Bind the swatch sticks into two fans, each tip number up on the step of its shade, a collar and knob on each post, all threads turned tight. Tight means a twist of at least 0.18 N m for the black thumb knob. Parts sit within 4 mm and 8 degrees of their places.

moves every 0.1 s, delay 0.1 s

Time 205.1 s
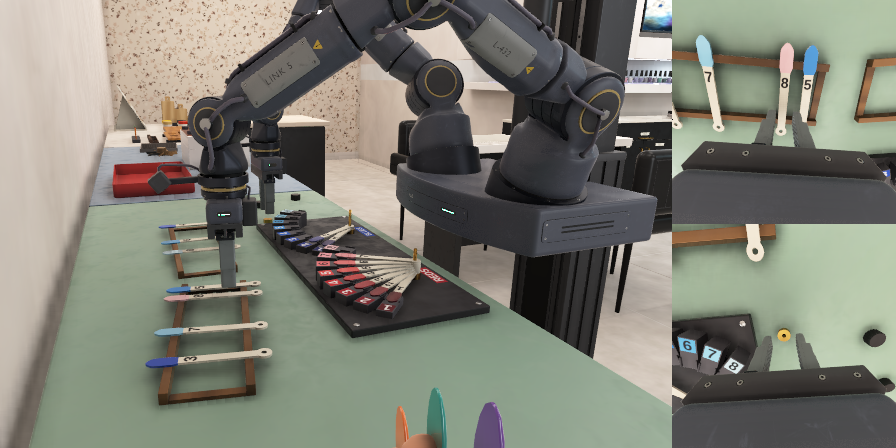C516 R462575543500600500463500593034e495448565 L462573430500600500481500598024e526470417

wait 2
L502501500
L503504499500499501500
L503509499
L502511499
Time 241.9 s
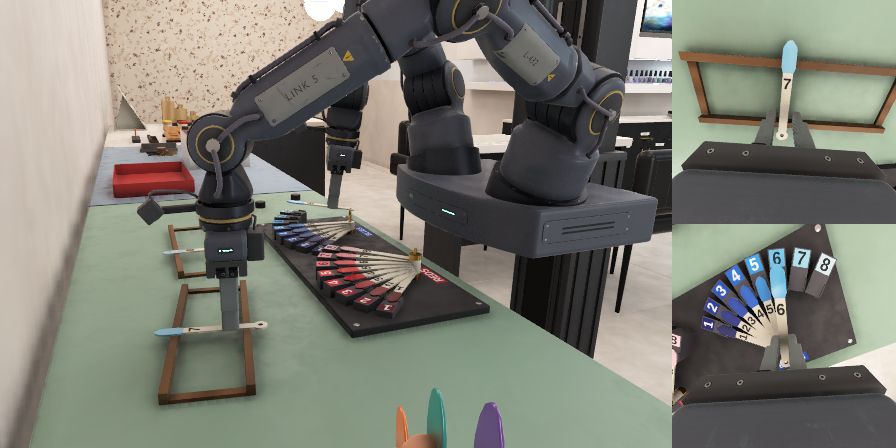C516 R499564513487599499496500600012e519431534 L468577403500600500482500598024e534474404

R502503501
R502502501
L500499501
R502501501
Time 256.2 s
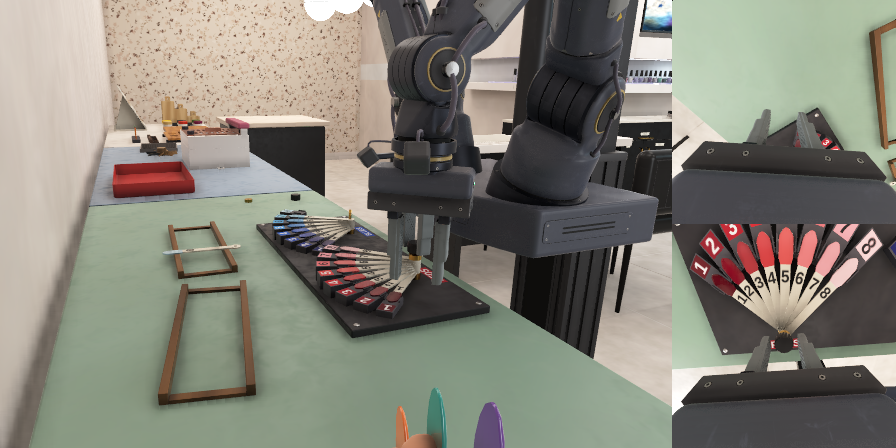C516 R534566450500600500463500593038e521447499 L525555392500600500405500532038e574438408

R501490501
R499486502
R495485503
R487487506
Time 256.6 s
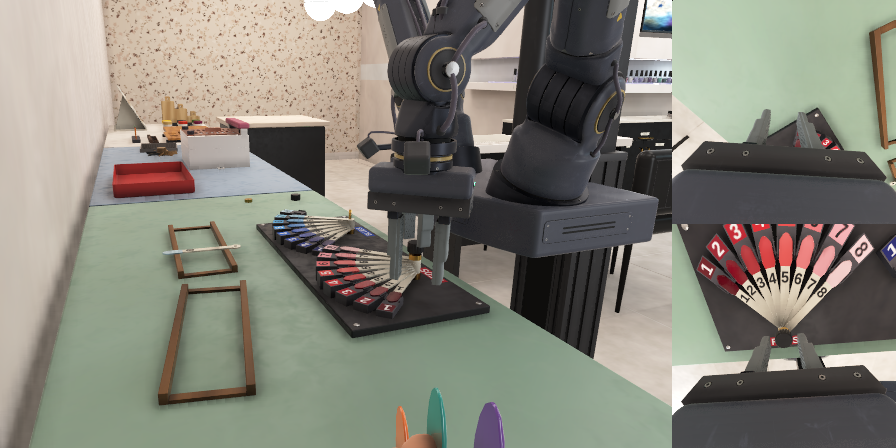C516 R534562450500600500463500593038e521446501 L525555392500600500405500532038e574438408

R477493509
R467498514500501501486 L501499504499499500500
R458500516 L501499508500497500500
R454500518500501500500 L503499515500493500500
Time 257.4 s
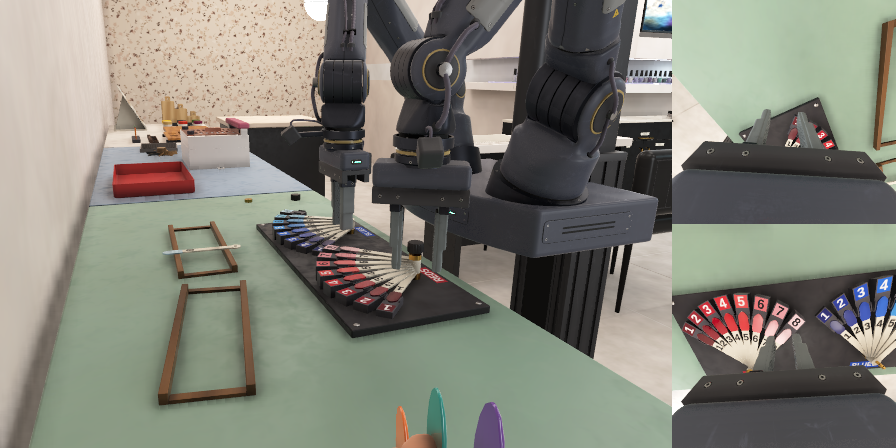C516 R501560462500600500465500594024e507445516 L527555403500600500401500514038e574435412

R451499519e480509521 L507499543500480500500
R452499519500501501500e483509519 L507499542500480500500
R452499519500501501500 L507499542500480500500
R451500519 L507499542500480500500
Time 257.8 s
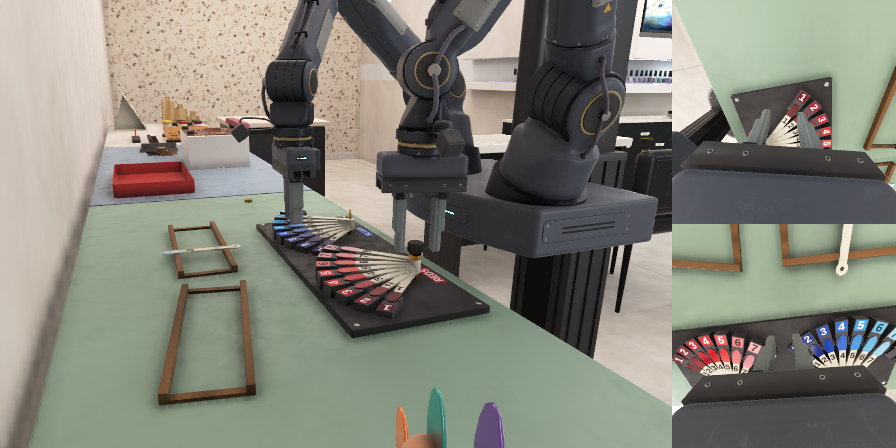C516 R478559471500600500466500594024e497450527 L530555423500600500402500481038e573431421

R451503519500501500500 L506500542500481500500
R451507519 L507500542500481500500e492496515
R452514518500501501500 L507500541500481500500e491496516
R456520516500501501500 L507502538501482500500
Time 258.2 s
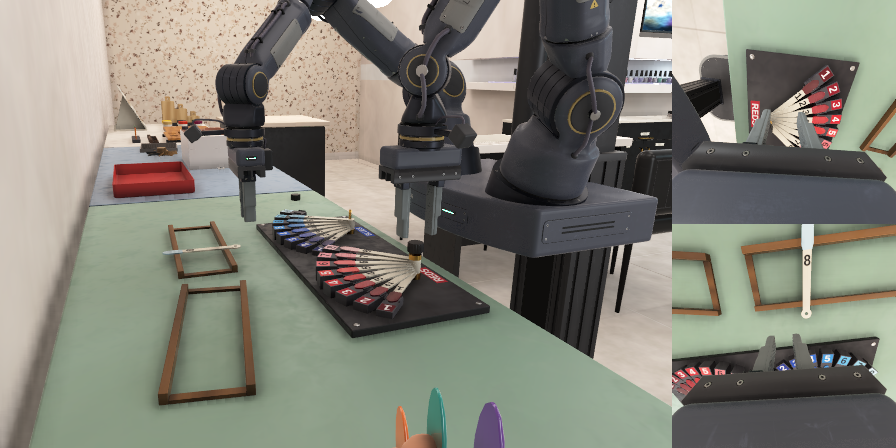C516 R459562478501600500467500594024e491454531 L532555438500600499409500458038e570429427

R464524514 L505505532501485500500
R476521510 L504507521500489500500
R487515505 L503506512500494500500
R495507502 L502503506
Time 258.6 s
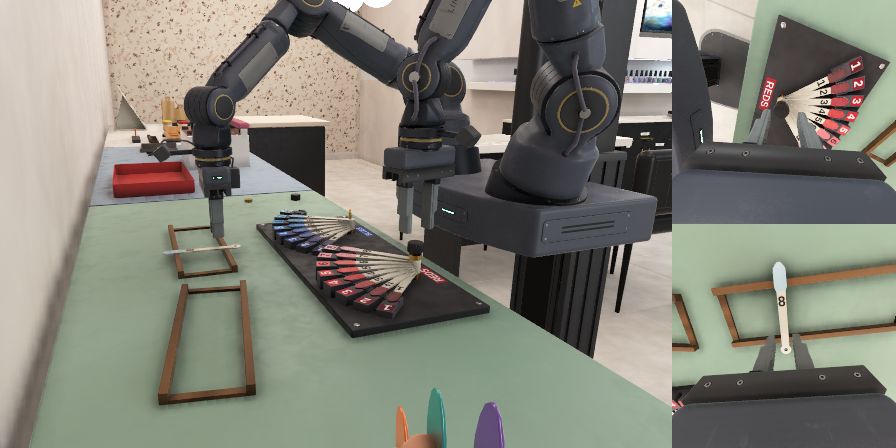C516 R445572483500600500468500595024e483466532 L534558450500600500419500441038e564428436

R499502501 L501501502500499500500
R500500500500501500500
hold
R501499500 L501499500
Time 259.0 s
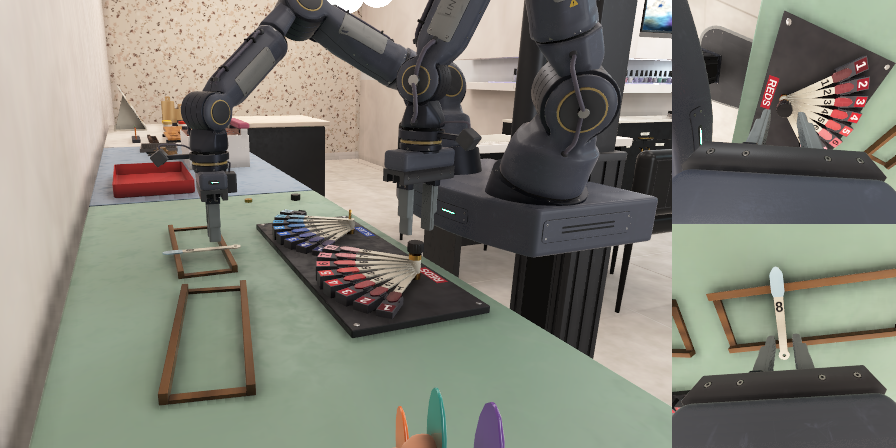C516 R444572483500600500468500595024e483467532 L534558451500600499420500440038e563428436

hold
hold
R502499500
hold
hold
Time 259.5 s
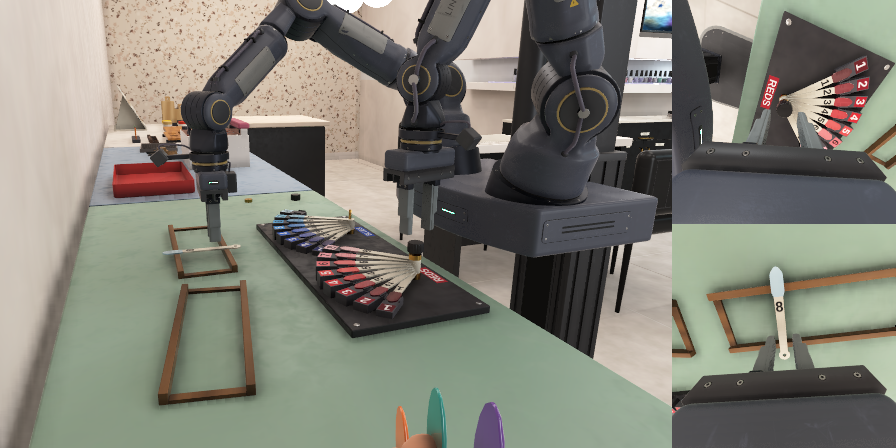C516 R445572483500600500469500595024e483466532 L534558451500600500420500440038e563428436

R501499500
hold
L501500500
R501501499 L501503500
R501504499 L501507501
R501508500 L500512501
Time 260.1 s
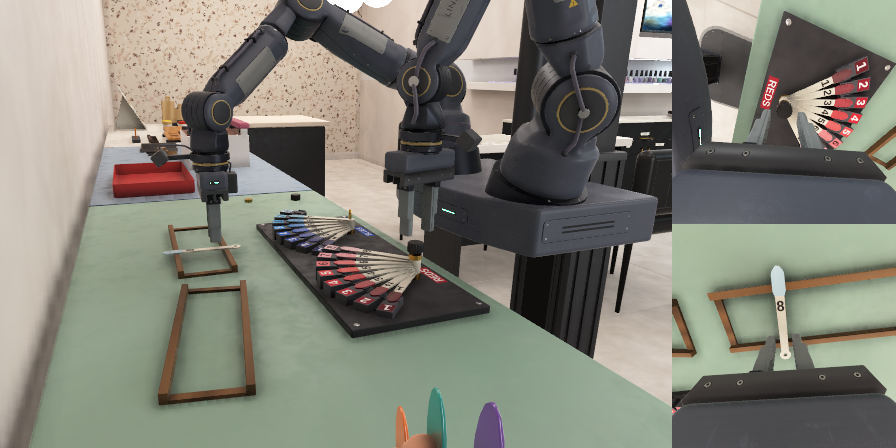C516 R445573482500600500468500595024e483467532 L534560450500600500420500440038e561429437

R501511500 L500516501e479507512
R501510500 L500514500e481507513
R501506500 L501509500e486505510
L501504500e493502505
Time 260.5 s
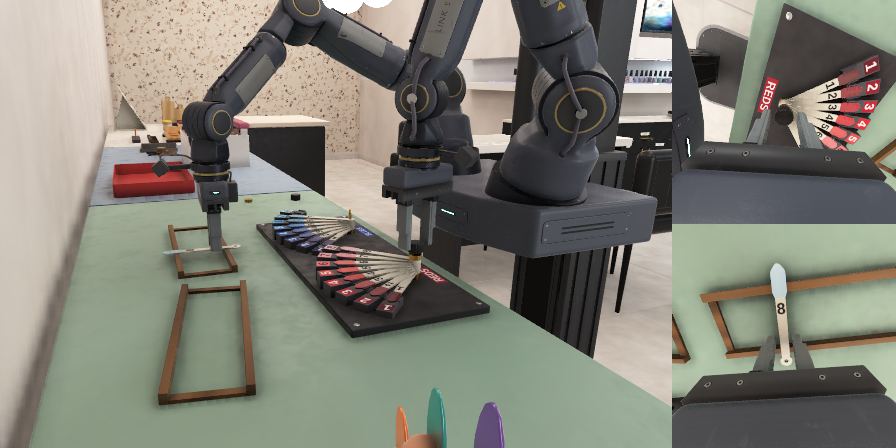C516 R445577482500600500469500595024e482469531 L534565450501600500420500440038e555431441

R501500500 Le497501501
hold
R501499500500500500476 L501499500500500501462
hold
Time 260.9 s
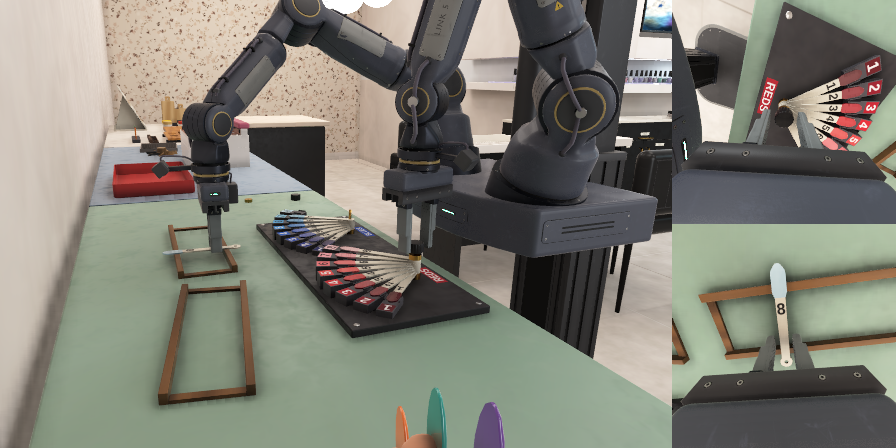C516 R445577482500600500469500595024e482469531 L534566450500600500420500440038e553432442

hold
hold
hold
hold
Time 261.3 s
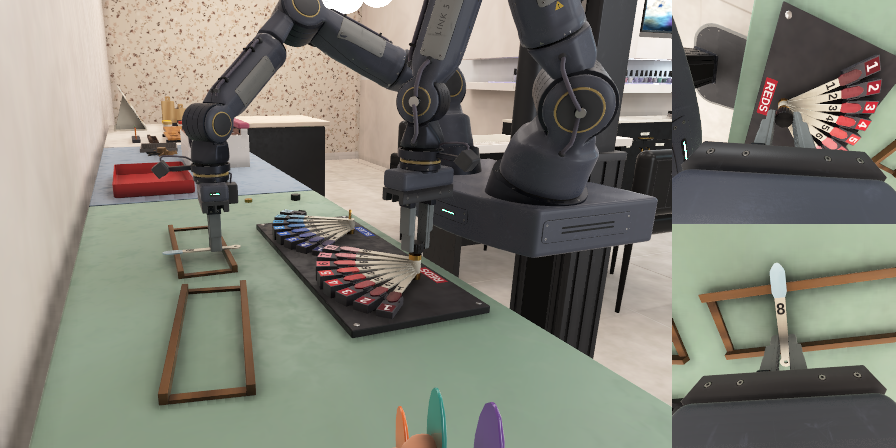C516 R445577482500600500469500595012e482469531 L534566450500600500420499440024e554432442

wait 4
R501498501
R501492501
R502484501
R507474504500502501500
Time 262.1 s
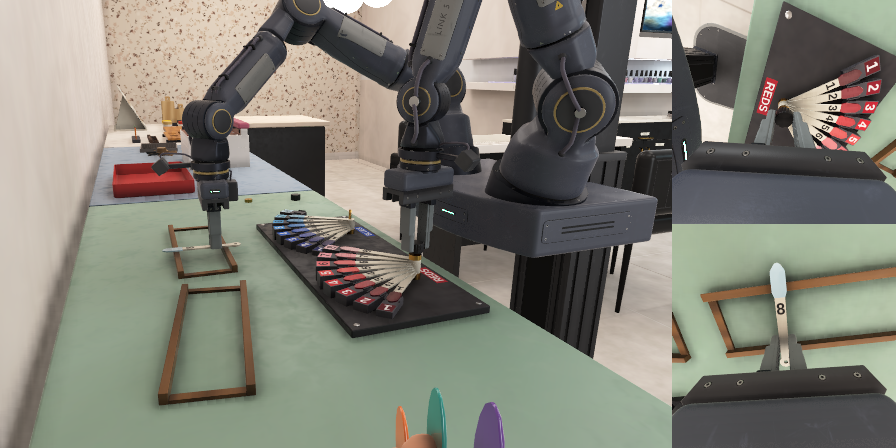C516 R445575482500600500469500595012e482469531 L534566450499600499420499440024e554432442

R514467508500505501500
R525465515499509502500
R535469521499513502500
R543479526500516502500e527463520
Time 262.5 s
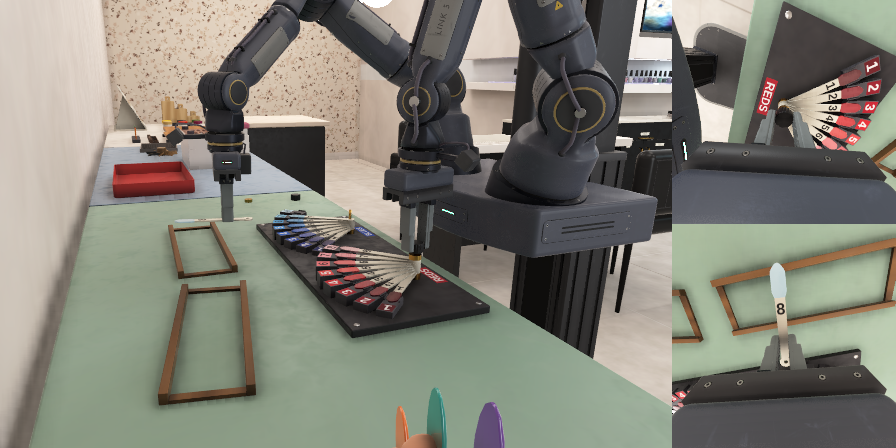C516 R455561488497600499481500598012e492452538 L534566450499600499420499440024e554432442

R547490529500518502500 L501500501501500499500
R549498530500519503500
R550499530500519503500
R550499531501518503500
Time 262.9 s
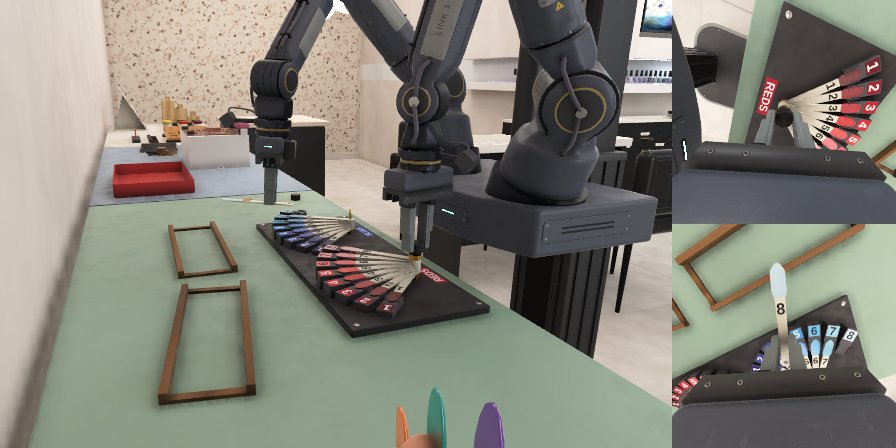C516 R472559499493600500504500600012e501442542 L534566450500600500420500440024e554432442

R549499531501518503500
R547500529501517503500
R542502526501516502500
R534506521501513501500
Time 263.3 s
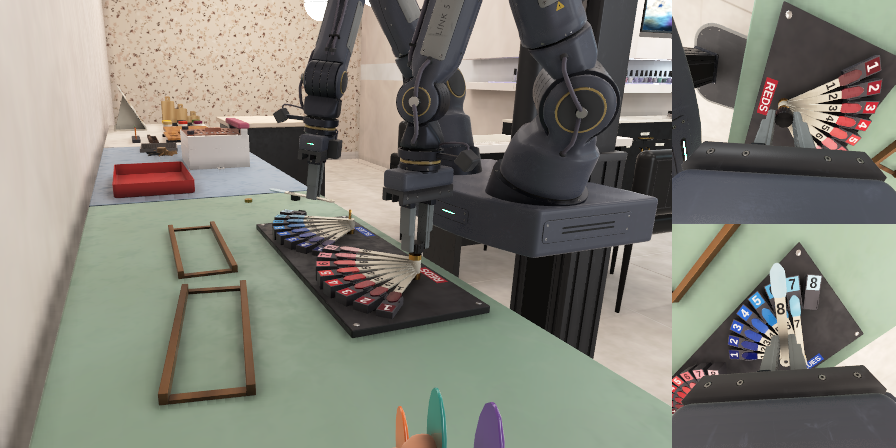C516 R492559511489599503529500596012e514432543 L534566450500600500420500440024e554432442

R523510515501509501500
R513510508501505501500
R506508503
R502504501
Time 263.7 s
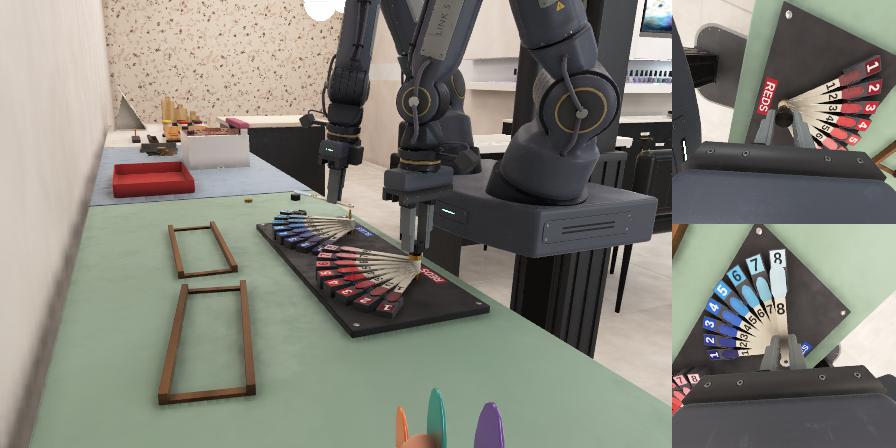C516 R500562516488599505540500592012e520430537 L534566450500600500420500440024e554432442

hold
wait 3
R500500500
hold
R500500500
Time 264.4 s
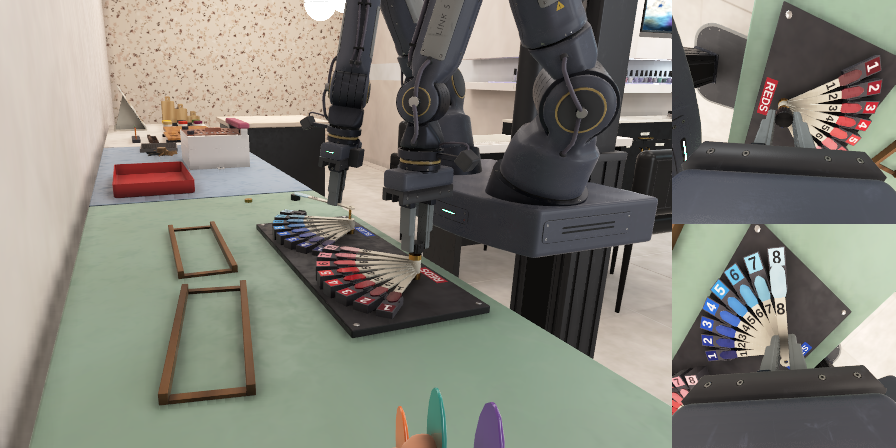C516 R500563517488599505540500592012e519431535 L534566450500600500420500440024e554432441

hold
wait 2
R501500500
R501501500
R501502500
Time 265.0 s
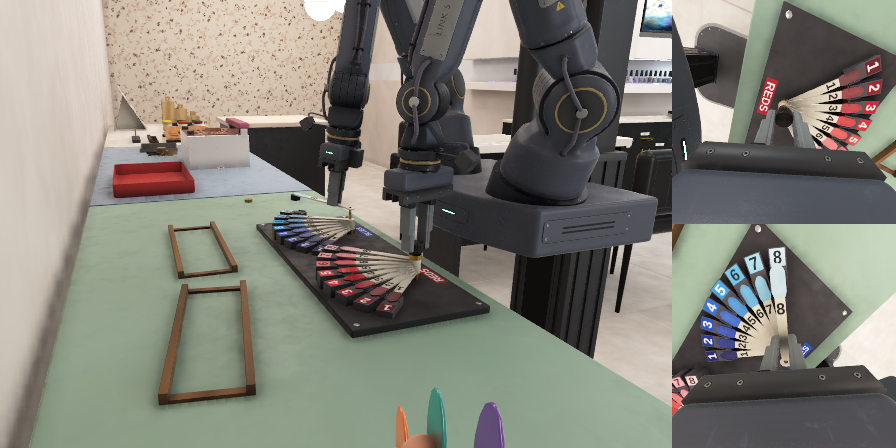C516 R500564516488599505540500592012e519431534 L534566450500600500420500440024e554432441

R501503501
R501504501
R501504501
R502503500
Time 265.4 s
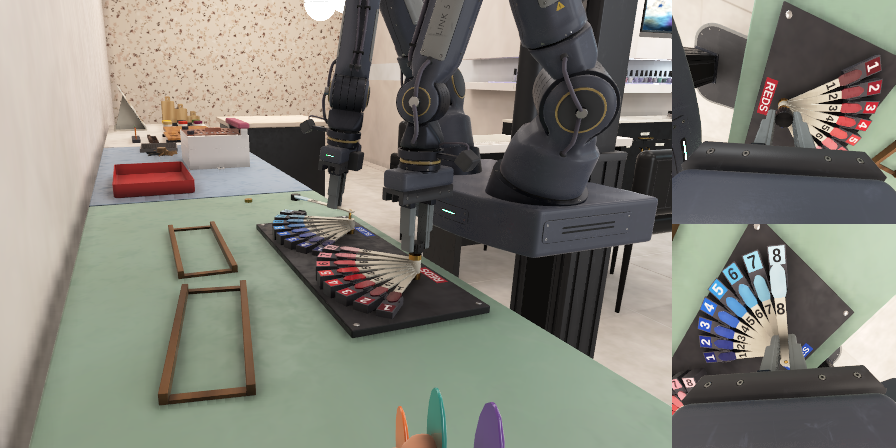C516 R500565517488599505540500592012e519432532 L534566450500600500420500440024e554432441

Re496501500
hold
hold
hold
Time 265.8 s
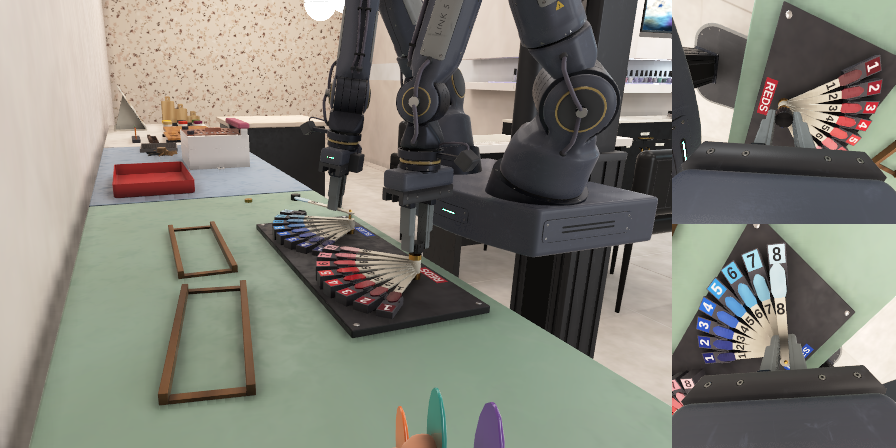C516 R501566516488599505540500592012e518432531 L534566450500600500420500440024e553432442

R501502500
R501504500
R501505500499500499500
R501505500499500498500
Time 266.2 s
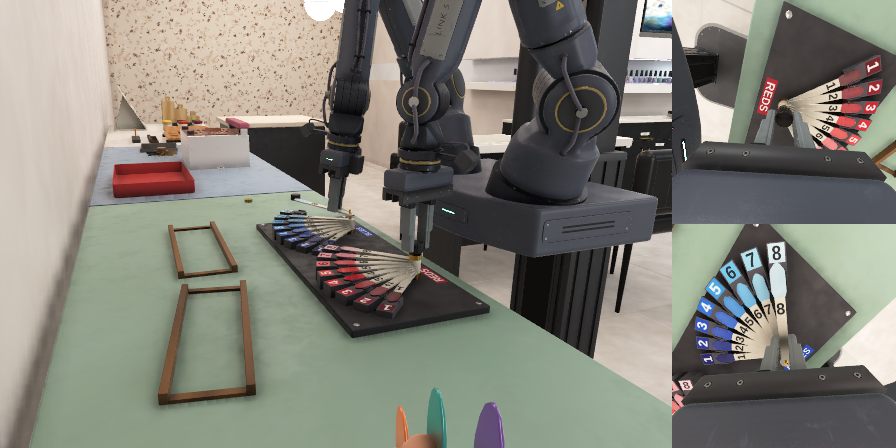C516 R501567516488599505540500592012e517433530 L534566450500600500420500440024e553432442

R501505500498500495500
R500505500497500493500
R500504501496501493500
R501502501497500494512
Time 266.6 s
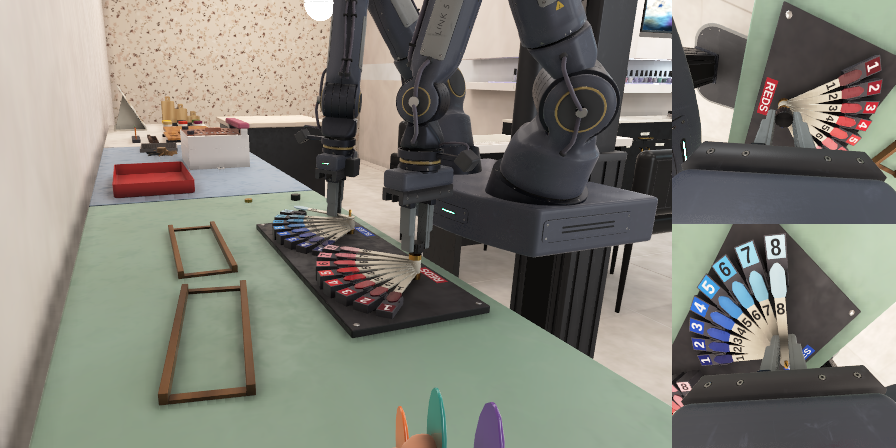C516 R500569517497600502540500591012e509436538 L534566450500600500420500440024e553432441

R501501500
R501501500
hold
R501498500
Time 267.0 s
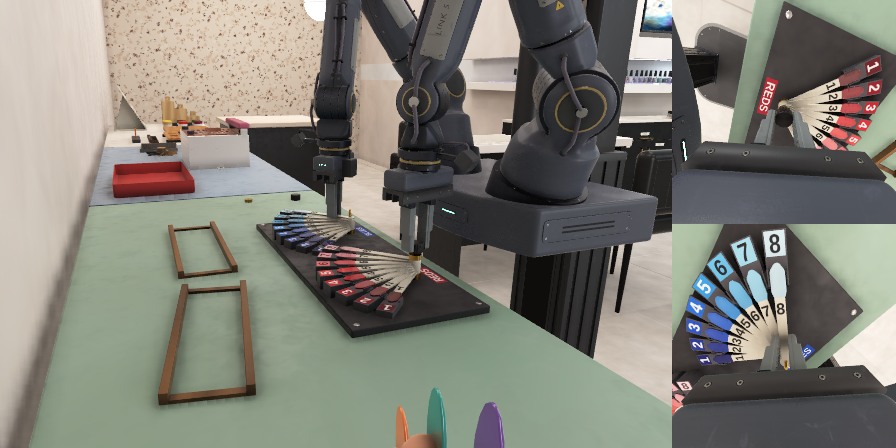C516 R500570516500600500540500592019e507437540 L534566450500600500420500440024e553432441

R500490501
R500480501
R499475503
R497477507500499500500
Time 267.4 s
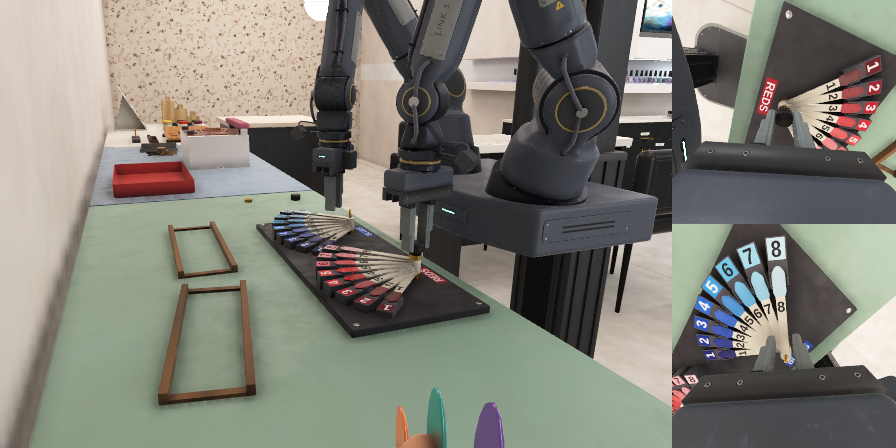C516 R500564517500600500540500592024e510435545 L534566450500600500420500440024e553432442

R490486514500496500500
R484495522500493500510
R478499530500491500500
R474499535500490500500
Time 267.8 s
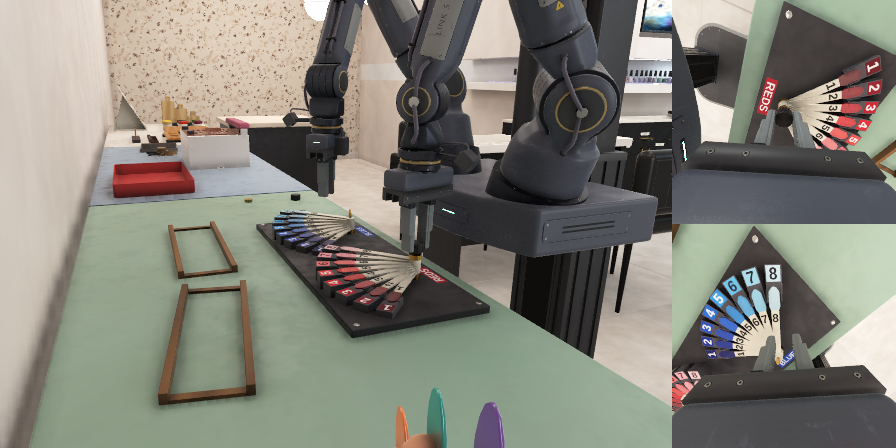C516 R495560524500600500533500594024e514432556 L534566450500600500420500440024e553432441

R473500537500489500500
R472500538500489500500
R472500539500488500500
R472499537500488501500
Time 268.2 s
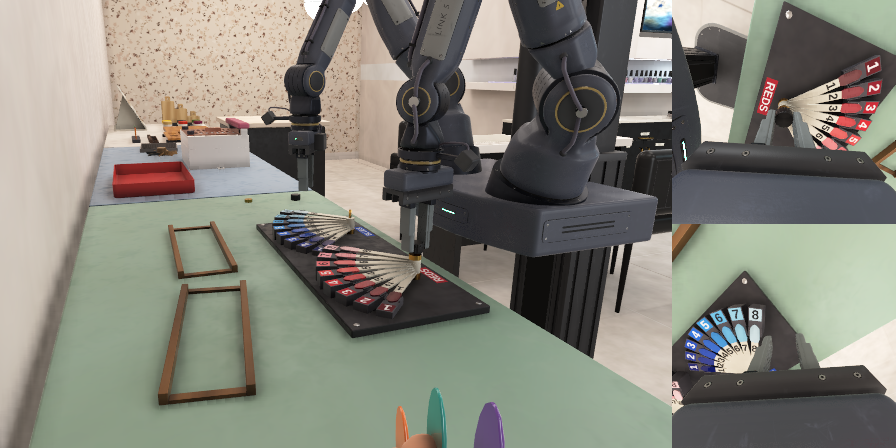C516 R483560540501600500518500598034e513434567 L534566450500600500420500440024e553432441

R471499539501488501500
R471499538501489500500
R472499538500489500500
R473500537500488500500
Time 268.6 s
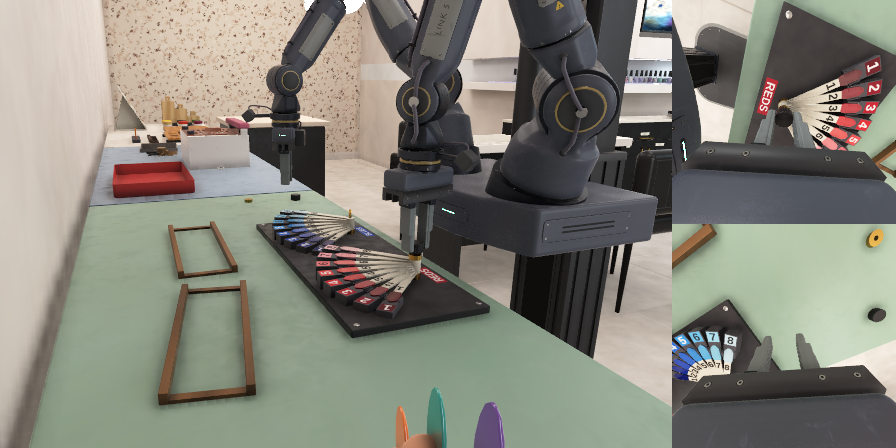C516 R470560556500600500502500600034e513437575 L534566450500600500420500440024e553432441

R472500538500488501500
R471501539500489501500
R473505537500489500500e490518518
R472510538501488500500e486522519
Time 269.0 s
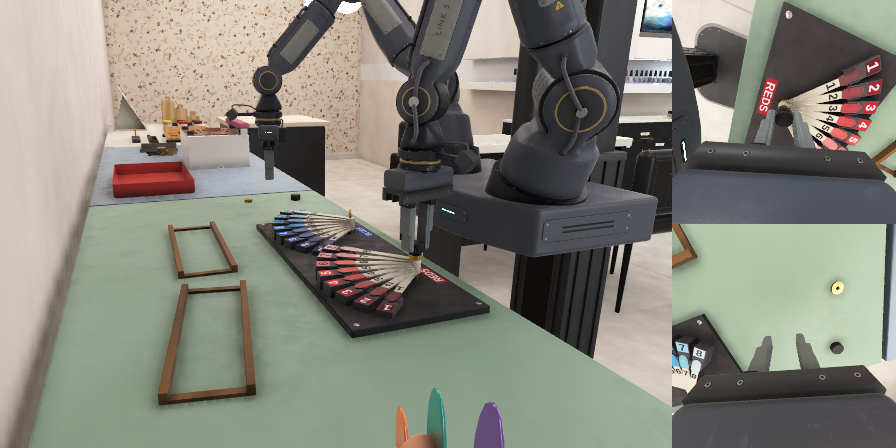C516 R458560572500600499485501599034e510442581 L534566450500600500420500440024e553432442

R472518538501488501500
R473523536500489501500
R478524530500491500500
R482522525500493500500
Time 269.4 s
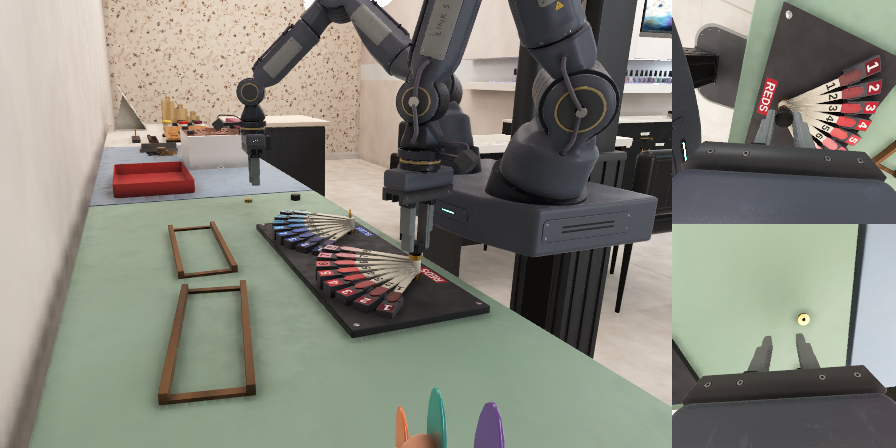C516 R445570589501600500467501594034e501456591 L534566450500600500420500440024e553432442

R489515515500496501500
R495509507500498501500
R499504502
hold
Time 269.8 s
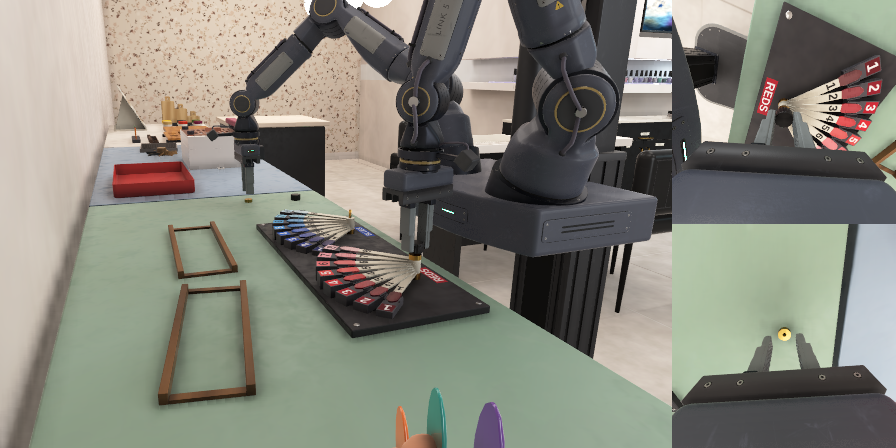C516 R442575593500600499463501593034e499461593 L534566450500600500420500440024e553432442

R501499500
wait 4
R501498499
hold
hold
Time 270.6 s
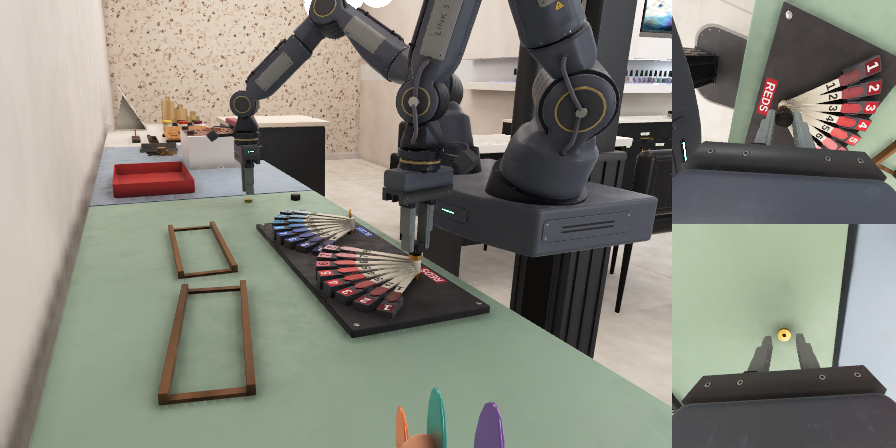C516 R442575593500600500463500593034e499461593 L534566450500600500420500440024e553432442

hold
R501502500
R501505500
R502509500
R501511500
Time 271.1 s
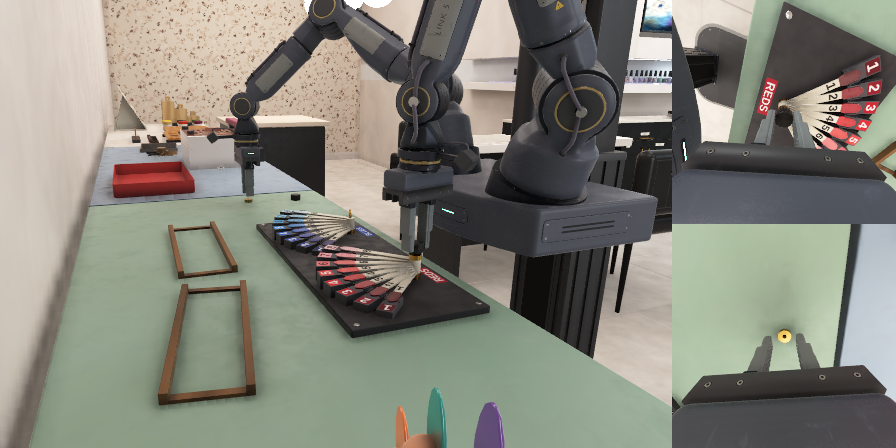C516 R442576593500600499463501593034e498462593 L534566450500600500420500440024e553432441

R501511500
R501507500
R501503500
hold
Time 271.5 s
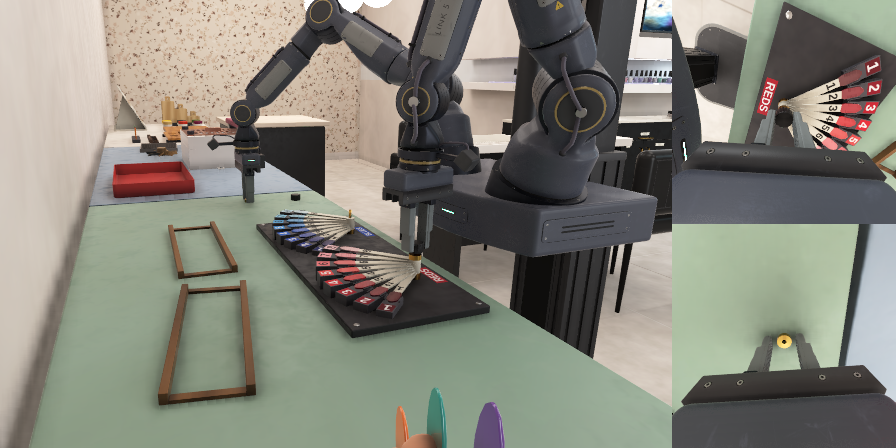C516 R442580593500600499463501593034e497465594 L534566450500600500420500440024e553432441

hold
R501499499500499500466
hold
hold
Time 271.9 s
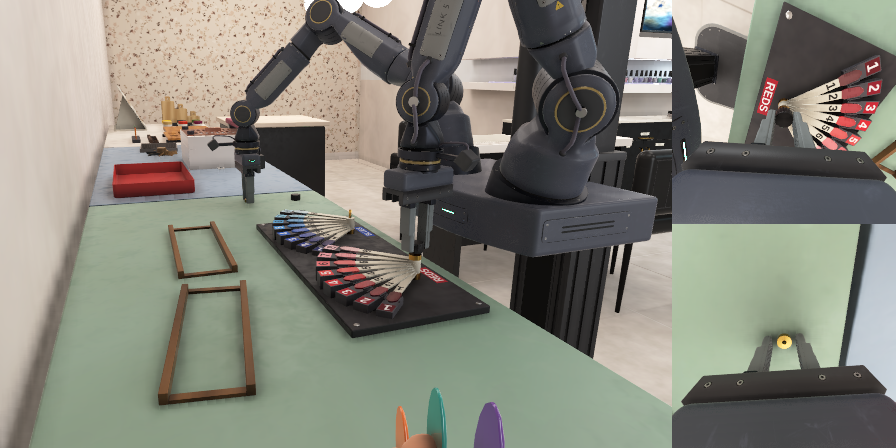C516 R442581593500600499463501593034e496465594 L534566450500600500420500440024e553432442

hold
hold
hold
R501497500
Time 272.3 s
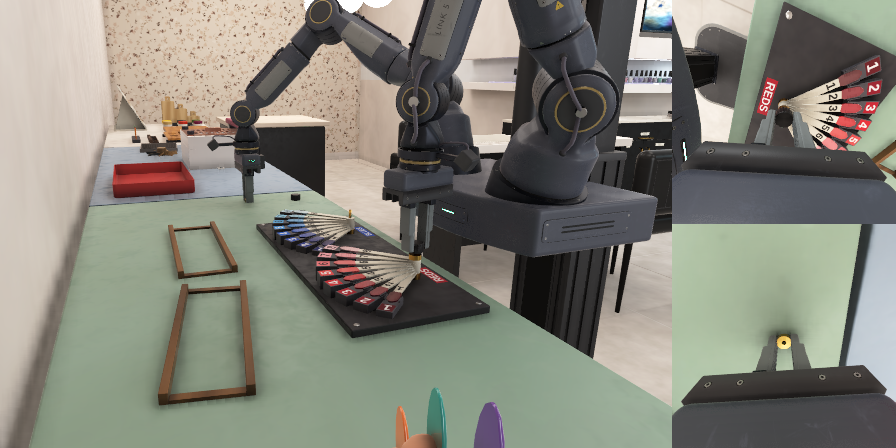C516 R442581593500600499463501593019e496465594 L534566450500600500420500440024e553432441

R501491500
R502484499
R505474495
R510468489
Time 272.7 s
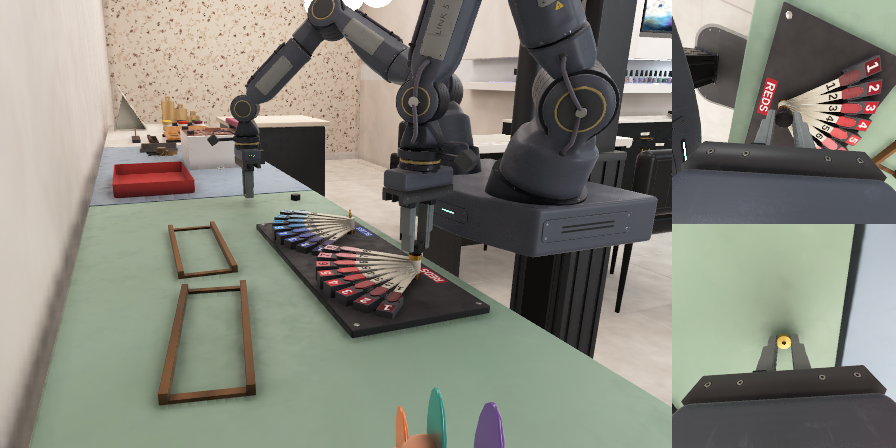C516 R443576593500600500463500593019e498463593 L534566450500600500420500440024e553432442

R518464479
R525465471
R530473464500500501500
R534482461
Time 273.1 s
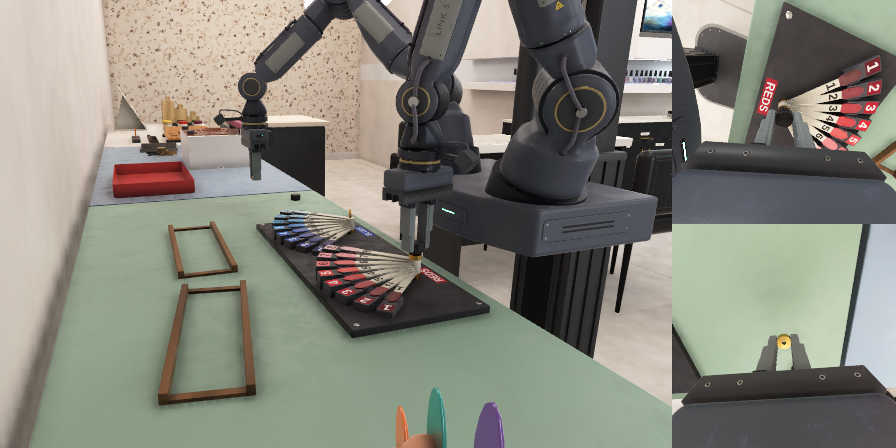C516 R450562583499600500463500593019e505450589 L534566450500600500420500440024e553432442

R535492460
R535497459
R535499460499500500500
R534499461499500501500e509490490
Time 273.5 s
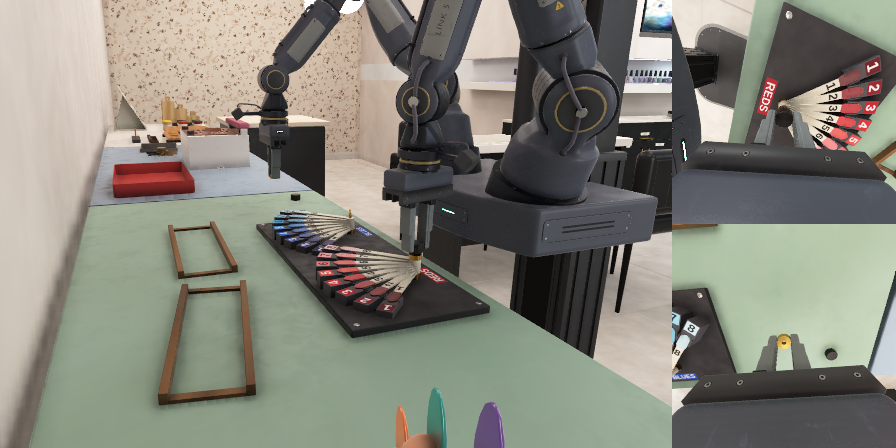C516 R465559566499600500463500593019e513441582 L534566450500600500420500440024e553432441

R534499460
R534499460
R535499459
R534499460500500501500
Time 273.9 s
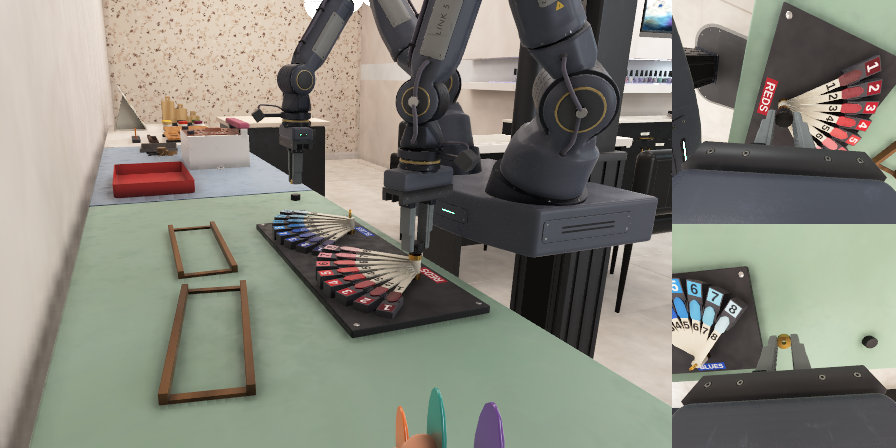C516 R479559549498600499463500593019e516436577 L534566450500600500420500440024e553432441

R534500460
R535500459
R534500460499501500500
R533499461
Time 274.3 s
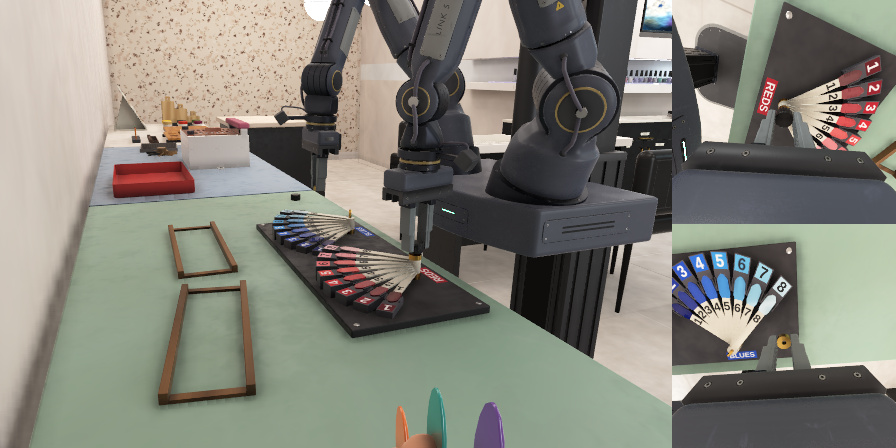C516 R493559532496600500463499593019e516433568 L534566450500600500420500440024e553432441

R533500462499500500500
R531502465499500501500
R524507473e491503471
R517510481
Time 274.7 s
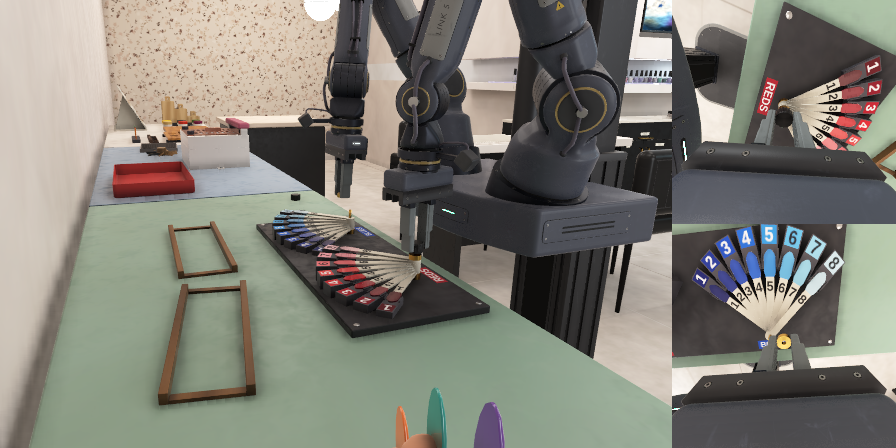C516 R506560516495600499463500593019e514432556 L534566450500600500420500440024e553432441

R509510490
R504507496
R501504500
hold
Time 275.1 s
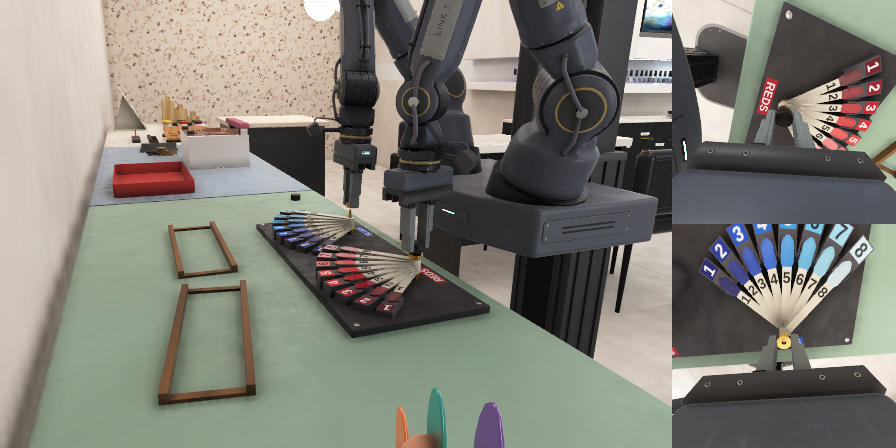C516 R509564512495600498463500593019e511434547 L534566450500600500420500440024e554432441

hold
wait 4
R500500501
hold
hold
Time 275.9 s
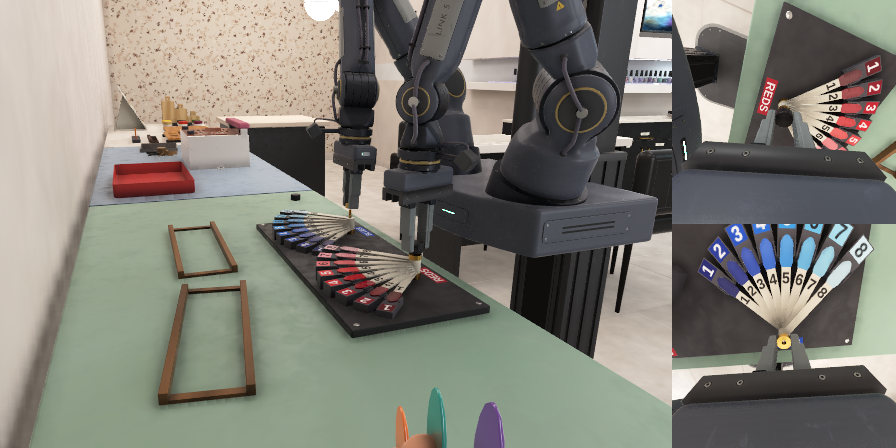C516 R509564513495600498463500593019e510434547 L534566450500600500420500440024e554432441

hold
R501501500
R500502500
R500502500
R501502501
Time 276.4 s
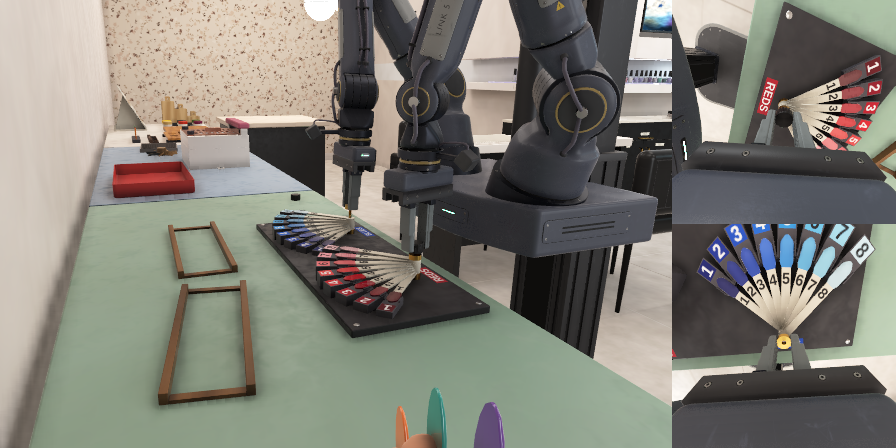C516 R509565513495600498463500593019e510435546 L534566450500600500420500440024e554432441

R501503501
R501503501
R501503500
R501502500
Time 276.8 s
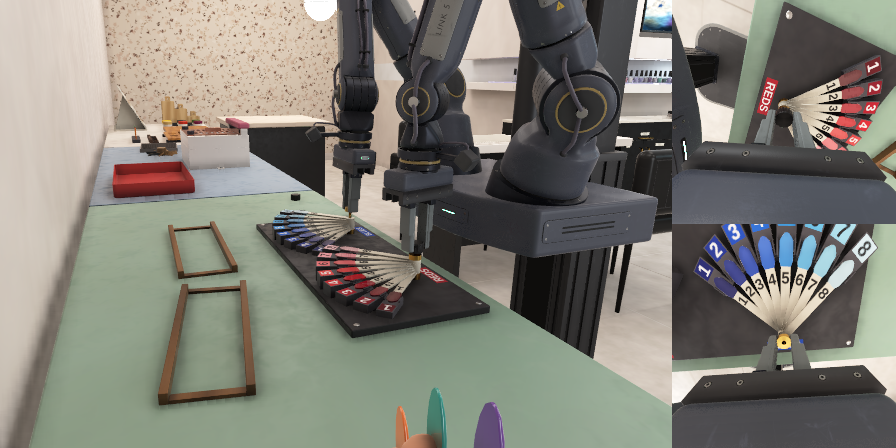C516 R509566513495600498463500593019e509435544 L534566450500600500420500440024e554432441

R501501501
R501500501
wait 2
R501502500
R501504500
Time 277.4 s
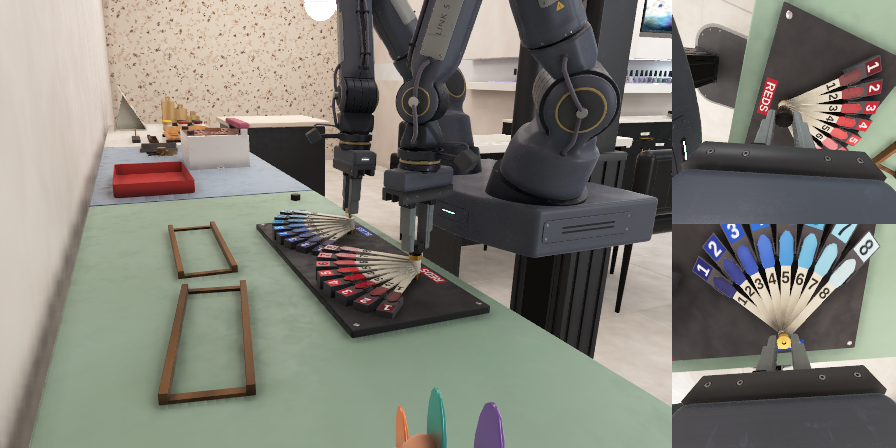C516 R509567513495600498463500593019e509435543 L534566450500600500420500440024e554432441

R501504500
R501503501
R500503501501500498500
R500504501502500495500
